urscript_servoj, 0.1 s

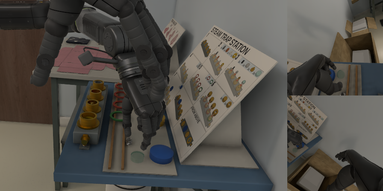R joints 106 60 -55 99 -101 104 -146, 473 -341 283, 0 0 -100, 100 0 0, 96, tips 15 -12 123, 21 106 124, 4 106 125, -13 107 122, -28 104 102. L joints 101 7 -95 71 93 -52 7, 557 -112 55, -2 1 -100, -54 84 2, 27, tips 15 -18 124, 15 -76 125, 7 -44 74, -10 -40 66, -21 -39 59. Torso joints 247. Base. Camera 478 -603 386, 15 90 -41, 99 -12 11
servoj([1.8481, 1.0538, -0.9550, 1.7330, -1.7560, 1.8182, -2.5540]) # right
rq_move(0) # right
set_thumb([0.015, -0.012, 0.123]) # right
set_index([0.021, 0.106, 0.124]) # right
set_middle([0.004, 0.106, 0.125]) # right
set_ring([-0.013, 0.107, 0.122]) # right
set_little([-0.028, 0.104, 0.102]) # right
servoj([1.7625, 0.1271, -1.6517, 1.2318, 1.6303, -0.9160, 0.1272]) # left
rq_move(184) # left
set_thumb([0.015, -0.018, 0.124]) # left
set_index([0.015, -0.076, 0.125]) # left
set_middle([0.007, -0.044, 0.074]) # left
set_ring([-0.010, -0.040, 0.066]) # left
set_little([-0.021, -0.039, 0.059]) # left
set_torso([0.247])
set_base([0.000, 0.000, 0.0000])

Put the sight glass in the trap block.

servoj([1.8489, 1.0530, -0.9547, 1.7345, -1.7552, 1.8194, -2.5519]) # right
servoj([1.7402, 0.0989, -1.6464, 1.1868, 1.6269, -0.9016, 0.0835]) # left
rq_move(183) # left
set_thumb([0.016, -0.018, 0.124]) # left
set_index([0.015, -0.075, 0.125]) # left
set_base([0.000, 0.000, 0.0003])
